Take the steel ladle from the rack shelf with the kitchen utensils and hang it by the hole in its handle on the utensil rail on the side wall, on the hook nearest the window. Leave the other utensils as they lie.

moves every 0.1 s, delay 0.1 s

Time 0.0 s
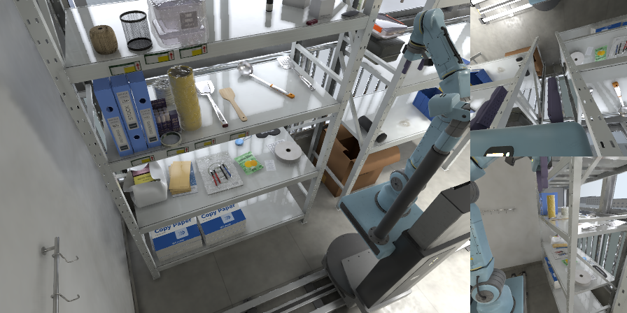C546 R678660524501600500407500464072e696655459

hold
B500503500
B500510500
B500520500
B499531500
B499540499
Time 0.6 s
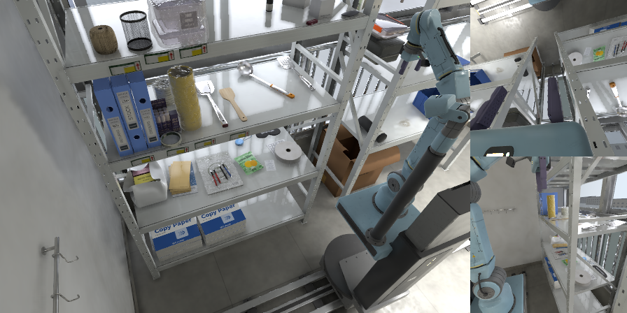C546 R673660522500600500407500464072e692655458

B500548499
B499554499
B499559499
B499562499
B499564499
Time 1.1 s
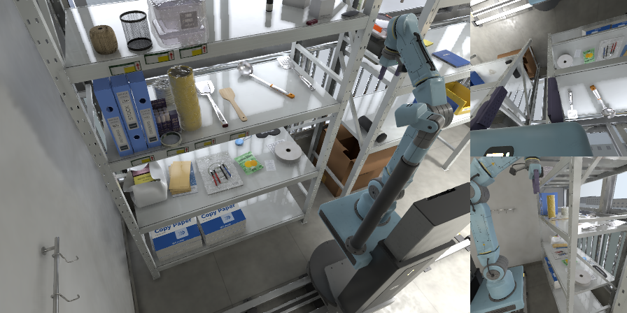C546 R646660511500600500406500465072e667655448

B499564500
B499562500
B499560499
B499555499
B499549499
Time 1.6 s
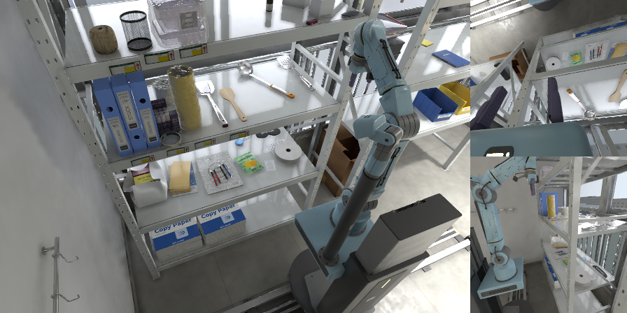C546 R611660498501600500406501465072e629655433

B499541500
B499533500
B500523500
B500513499
hold
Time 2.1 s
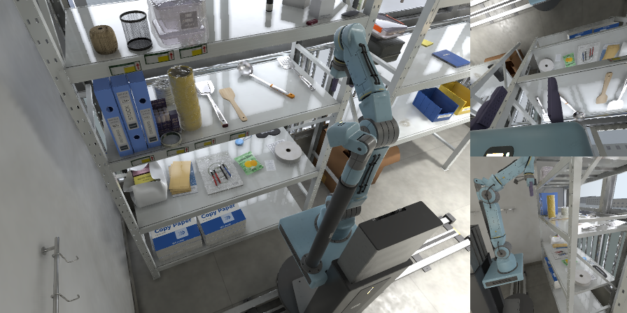C546 R596660492501600500406501465072e614655427

hold
hold
hold
hold
hold
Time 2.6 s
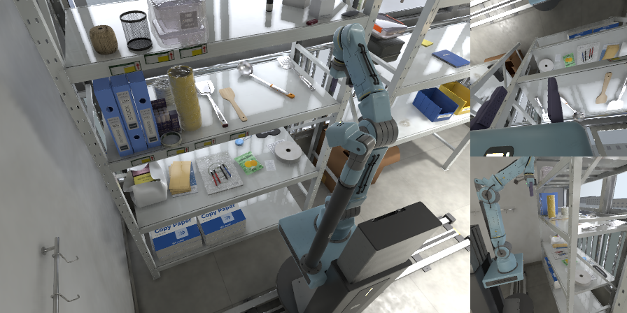C546 R597660492501600500406500465072e614655427

hold
hold
R500501500e501495496
Re502491493
Re502488492
Re502485492
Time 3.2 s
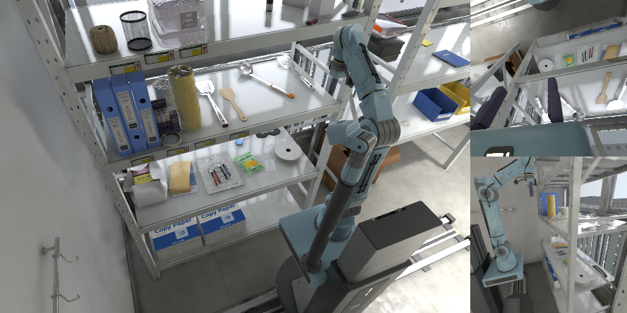C546 R597660492500600500406500465072e614653425

Re503483491
Re503481490
Re503480490
Re502480491
Re502482492
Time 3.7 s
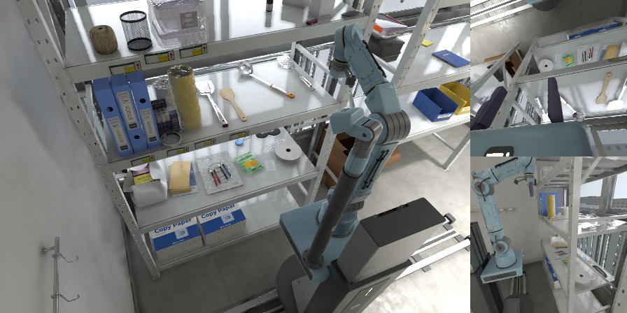C546 R597660492500600500406500465072e616644420

R501499500e502483494
Re501485495
Re501488496
Re501491497
R500499500
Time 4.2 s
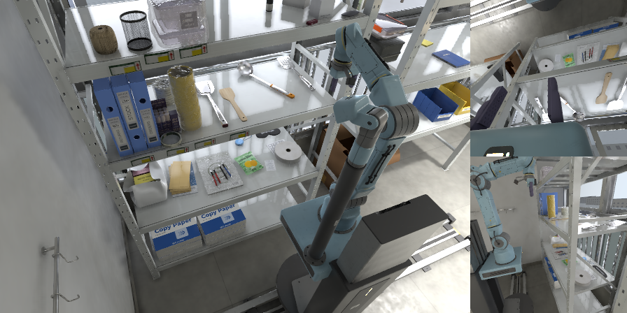C546 R597660492500600500406500465072e616635417

hold
hold
hold
R499504503500499500500
R497511506500498500500
R494520512500497500500
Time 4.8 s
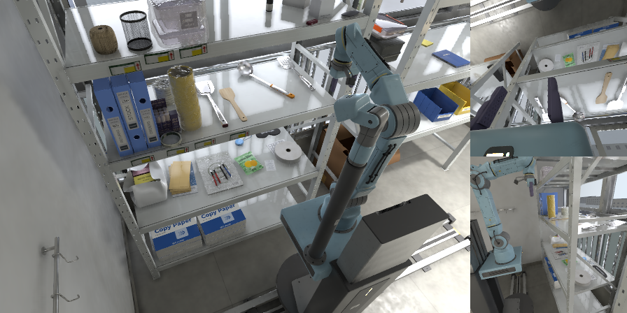C546 R597661492500600500407500464072e616634417

R492528517501496501500
R490535521502495501500
R489541524502494501500
R488544526502493501500
R488544527502493501500
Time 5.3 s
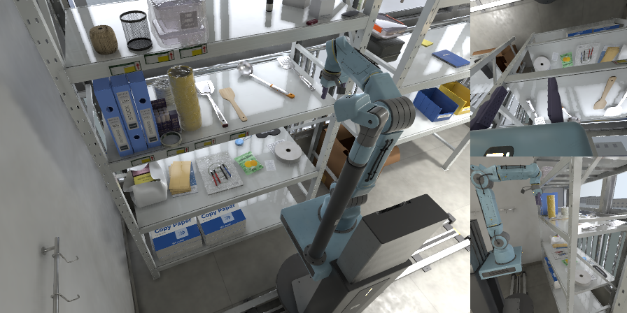C546 R592677502499600502410500457072e615633423

R487542528502494501500
R486539528502494501500
R483533532502493502500
R481526536502493502500
R478516540503494501500
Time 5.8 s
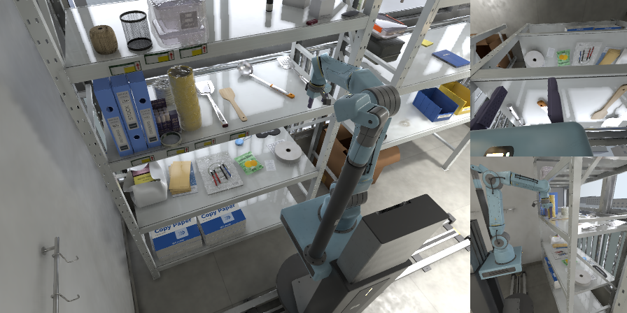C546 R585699518496600504416499445072e610634439

R475509543503493501500
R474505544502493502500
R474504546502494502500
R473503546502494501500
R473503545502493501500
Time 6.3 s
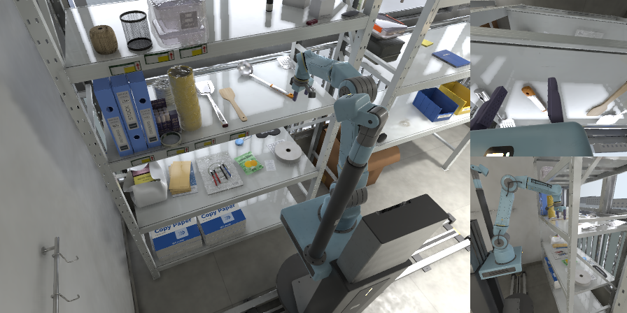C546 R572705541493600507424499436072e602640462

R476503540502494502500
R481502533502495501500
R487500523502496501500
R491501514
R497500507
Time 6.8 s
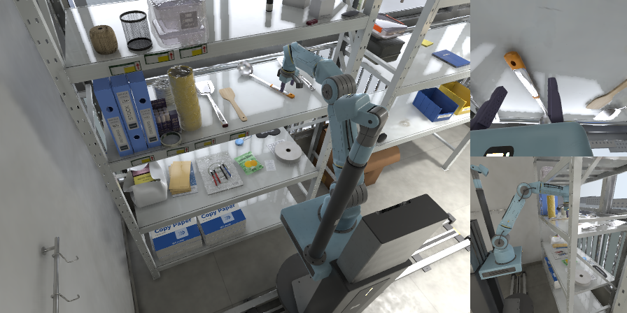C546 R561706561491599509431500428072e595651480

R499500503500500500500
hold
hold
hold
R497501505501500502497
R493503512503500503487
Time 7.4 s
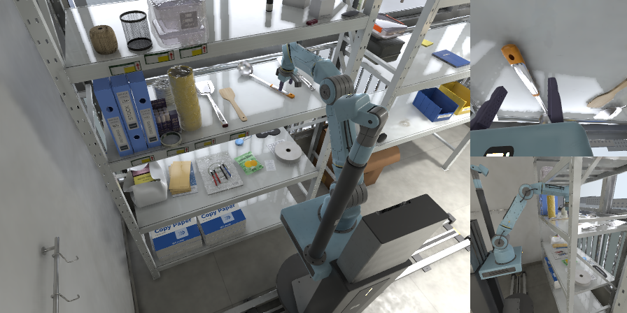C546 R560706563490599509431500428072e594652482

R488506523505500506500
R483507531507500508487
R481509537509500509500
R479509539510500510488
R480510537509500510500
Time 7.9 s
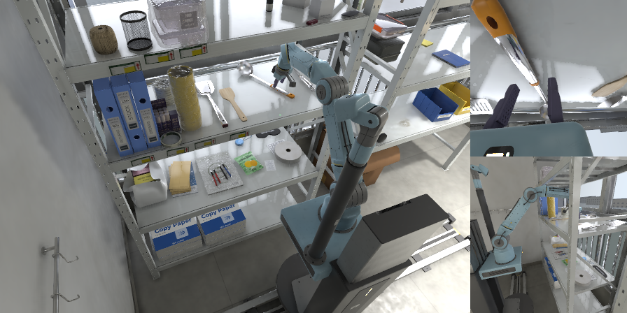C546 R553710576479596520431500427050e593658490

R482510533507500509493
R486511526505500506500
R489512519504500503497
R491513513
R493512509
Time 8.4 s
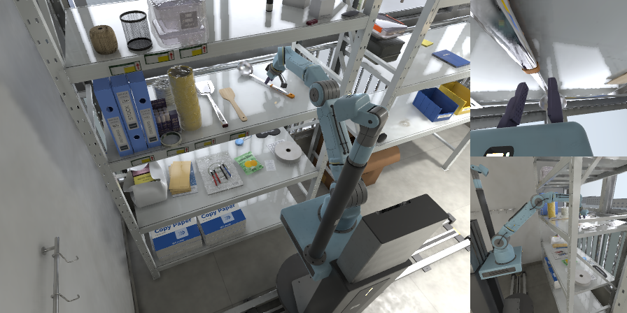C546 R545716593468590531431500427033e591669501

R495509507
R497506504500500500493
R500502503
R502500503500500500490
R503500502
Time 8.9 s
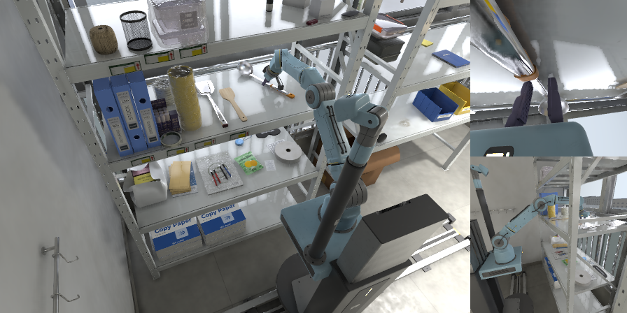C546 R543720596468589531432500427026e589674504

R502501502
hold
R500500500
R500499500500500500483
hold
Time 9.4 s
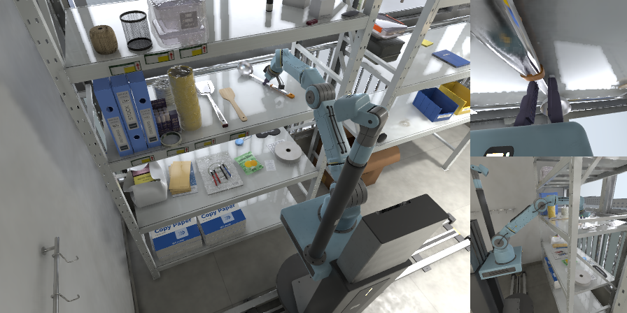C546 R544720597468589531431500427017e589675505

hold
hold
hold
R500498499
R502494498
R504488496
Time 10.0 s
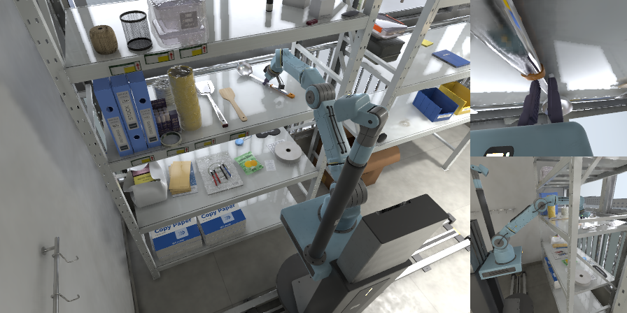C546 R544720597468589531431500427013e589675505

R505484495
R505483494
R505483495
R504487496
R503492498
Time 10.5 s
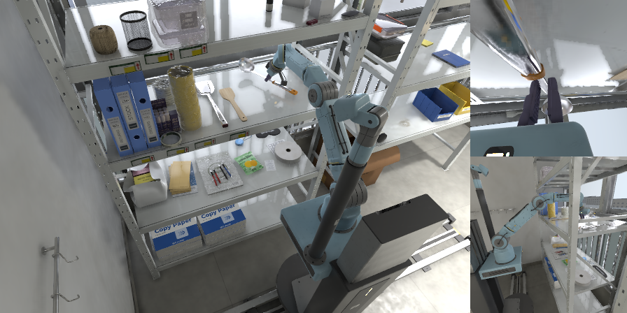C546 R546712594468589531431500427013e590671502

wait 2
R500499500
hold
R501499499
R503499495500502501500
R507497488500505501500
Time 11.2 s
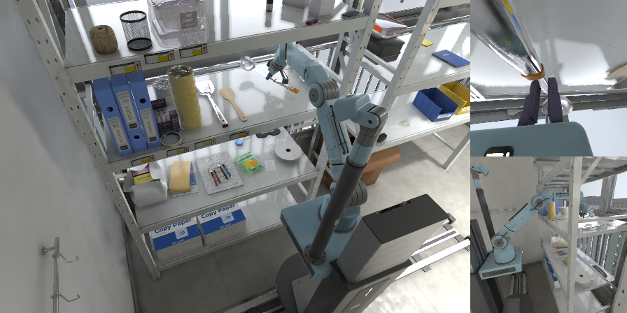C546 R547710594468589531431500427013e591670501

R514494478500508500500
R520493469500511499500
R526491461500515499500
R528490456500516500500
R529490454500517499500
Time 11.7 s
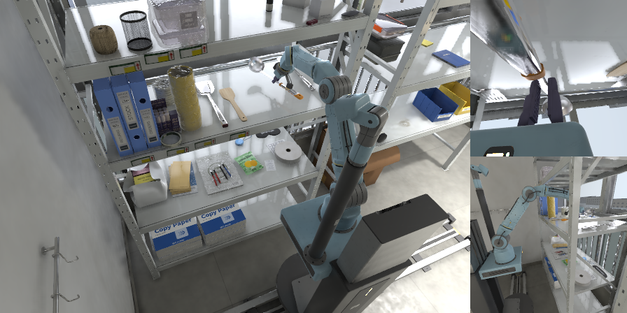C546 R555707580473589537419500441013e596653485

R529490453500517499500
R525491454500517500500
R519491456499518500500
R508493459499518499500
R498495461500518499500
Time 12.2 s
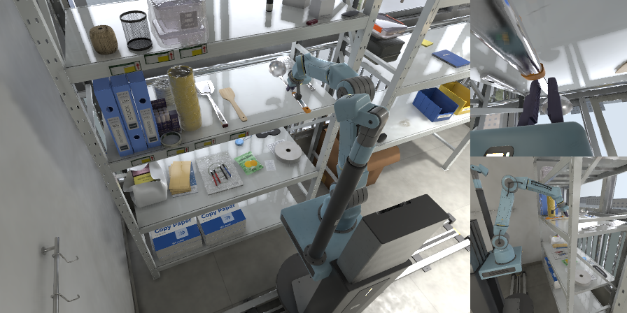C546 R569702555486589544404500471013e601639457

R490495463500518499500
R485496464499519499500
R482497464499519500500
R482496465500518500500
R482496465500518499500
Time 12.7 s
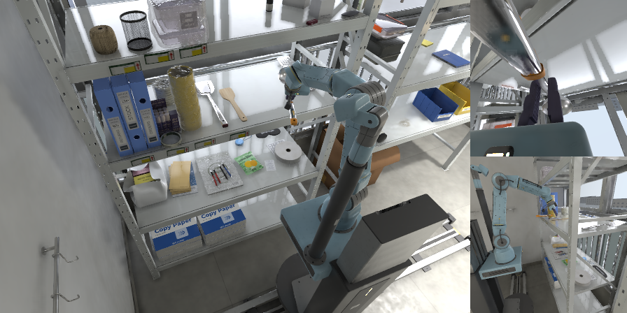C546 R563700532504589545401500510013e603635441

R481497464500518499500
R481497463500519500500
R482496463500519500500
R482496464500518500500
R481496464500518500500
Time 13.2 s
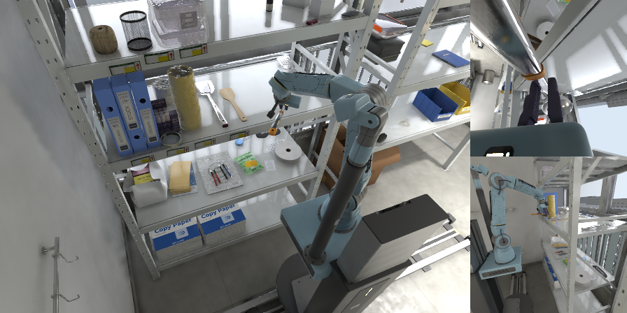C546 R554698514519589542409500541013e602635437

R481497463499519500500
R481497464499519500500
R480497465499518500500
R480497466499518500500
R479498468499519501500
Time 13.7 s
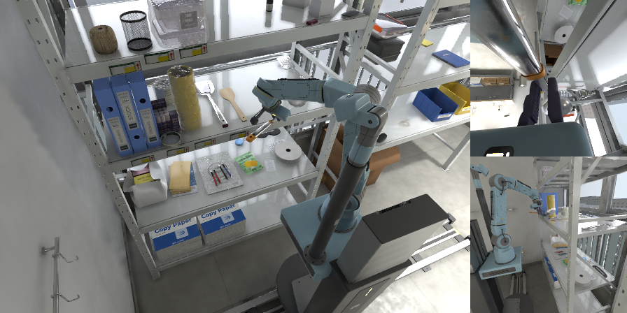C546 R543696493533589531431500573013e596636437

R478499470499519501500
R477499471499518501500
R478499472499518501500
R478498472500519502500
R478499472500518502500
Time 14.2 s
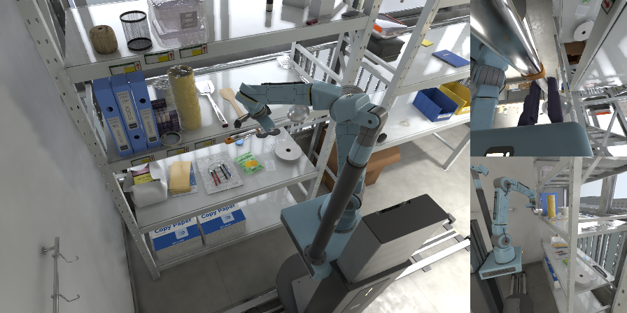C546 R533696478539590518458500591013e588637439

R478499472499518502500
R478499472499518502500
R478499473499518502500
R478498473499518502500
R480498475499516501500
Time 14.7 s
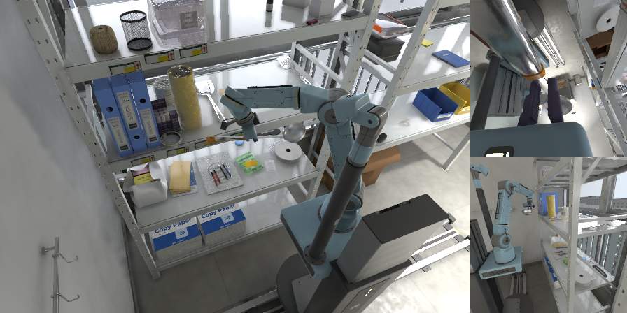C546 R520695463540592504493499600013e578640439

R484499479499513501500
R489499485499510501500
R493500491500506501500
R496500496500503501500
hold
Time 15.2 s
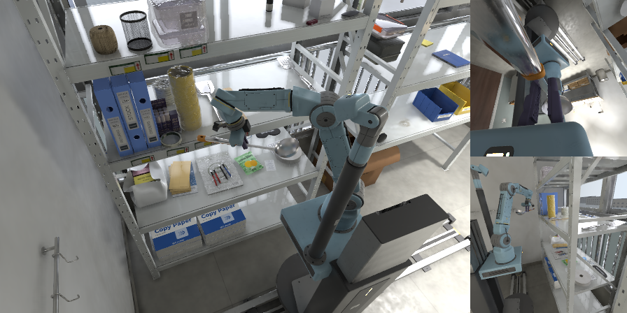C546 R512695453537593494516500599013e573643438

hold
hold
B500500501
B500506508
B500516520
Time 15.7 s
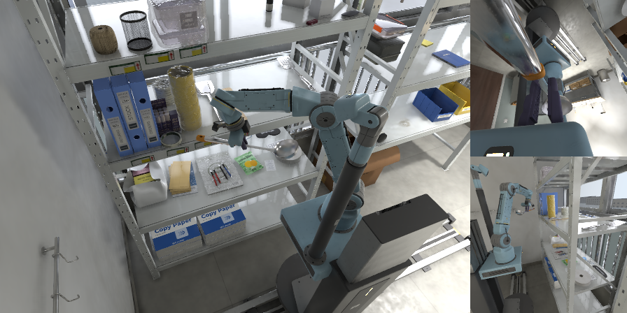C546 R512695453537593494517500599013e573643438

R498500499500500499500 B500529534
B500539547
R499500499 B501548558
B504555567
B508559571
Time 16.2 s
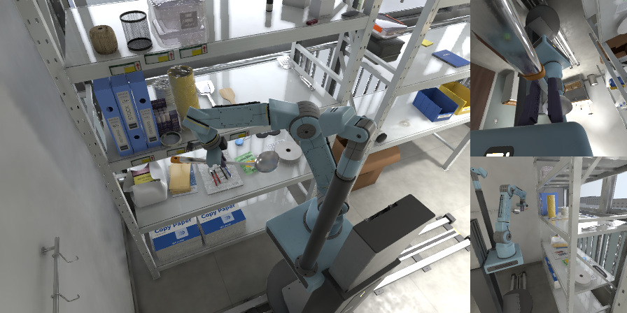C546 R488694427538593500500500600013e554643425

B511560572
B513558571
B516553567
B517545558
B515538549
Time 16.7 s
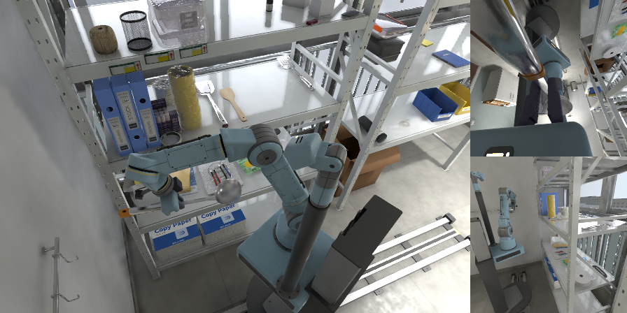C546 R456695385537592510473500596013e520643400

B512527537
B509516524
B504507510
hold
hold
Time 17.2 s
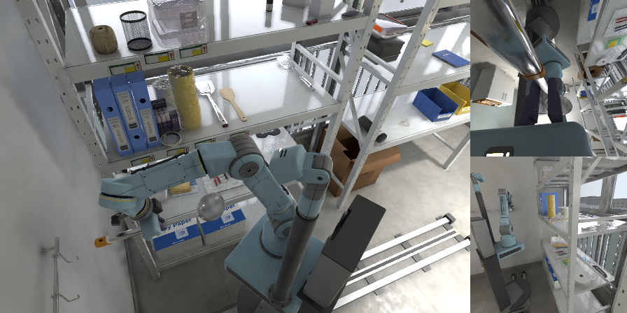C546 R447695369536592514464500593013e506643388

hold
hold
hold
hold
R495502499
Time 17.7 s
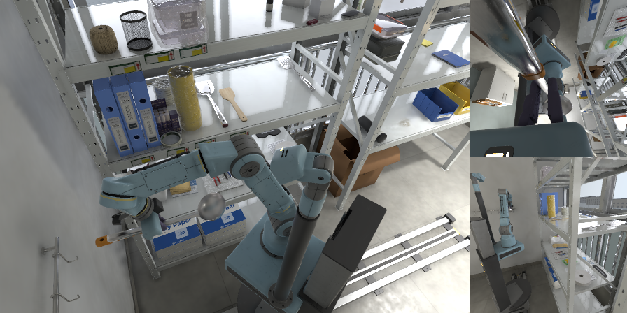C546 R447694369535593514464500593013e506643388

R488506497499500501500
R478511495499500503500
R471515494499500504500
R469516493499500503500
R470516493499501503500
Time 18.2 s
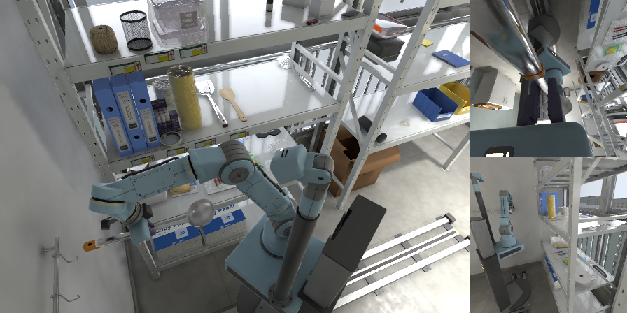C546 R437700367532594512464500593013e499646386

R476513493
R482510494499500501500
R488507496
R494504498
R498501499
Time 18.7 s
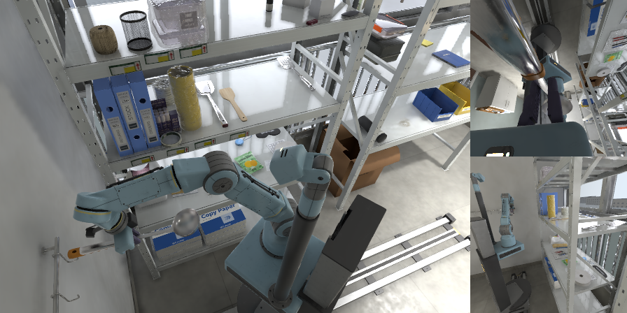C546 R426706364529595511465500594013e489653383

hold
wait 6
R500502500
R501504500
R500506500
R500507500
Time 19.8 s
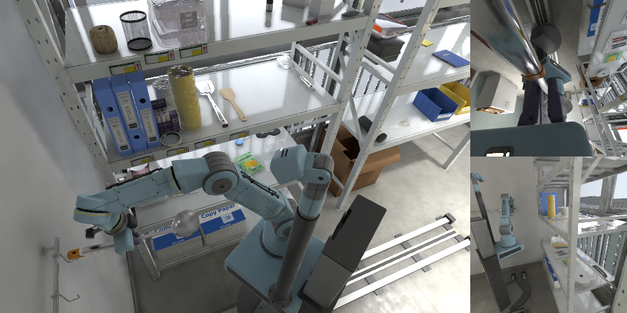C546 R426707364529595511465500594013e489654383

R500508500
R500508500
R499509500499500502500
R498511500498500504500
R497513499497500507500
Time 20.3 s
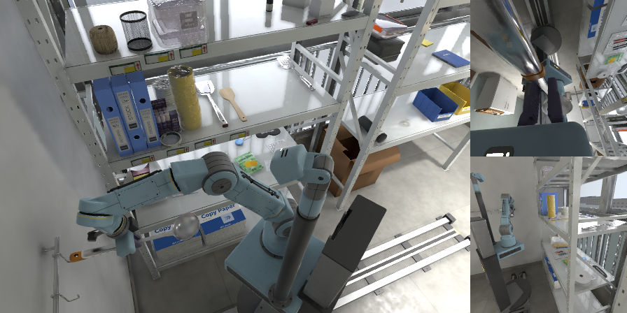C546 R425712364528595510465500594013e488654383

R496516498496500510500
R495519497496500512500
R494520497495500512500
R492521497495499513500
R490521497494499515500
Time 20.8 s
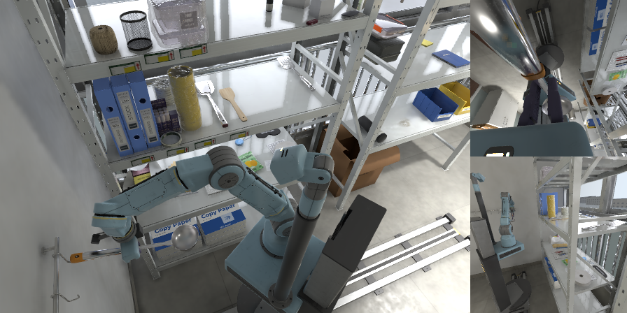C546 R423722363510599504465500594013e493650385

R489521495494500515500
R487520495494500515500
R486520494494500515500
R486518494494500514500e501500497
R484518493494499515500e499501494
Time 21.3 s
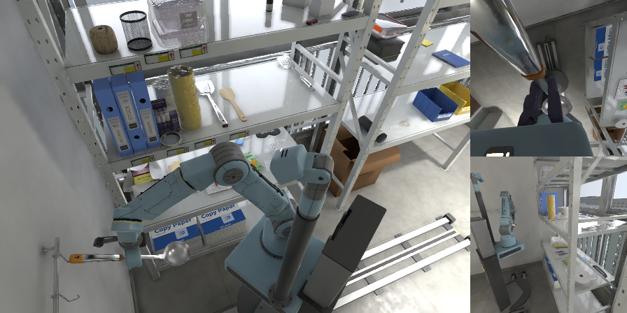C546 R416733361482598493465500594013e496648387

R483517493494499515500e497503493
R482516493494500515500e495504494
R481515492494500515500e492506495
R480513491494500515500e489508498
R478512491494500516500e485510503
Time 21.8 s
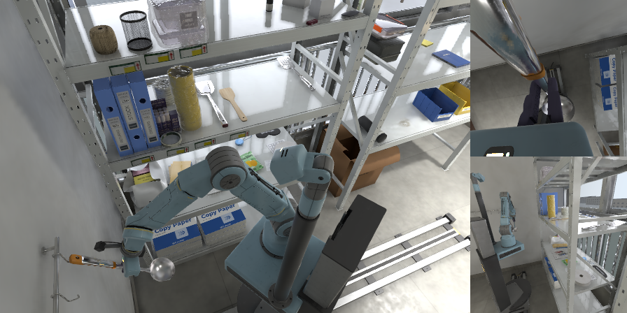C546 R406743356452586482465500594013e492651384

R476511491494499516500
R476509491494499515500
R476508491494500515500e475517519
R477506491493500516500
R477505492494500515500
